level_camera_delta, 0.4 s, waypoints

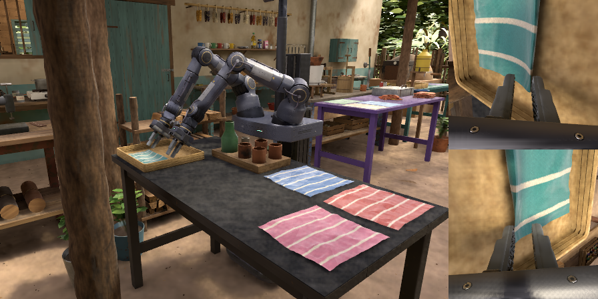R -379 435 1629, -51 77 -39, -61 -64 -47, 19. L -253 436 1467, -51 77 -39, 61 64 47, 19. Base. Camera 480, 0 27 96, 100 1 0

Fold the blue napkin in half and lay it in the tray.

R512473509507500492510 L512472509506499492510 B500500500
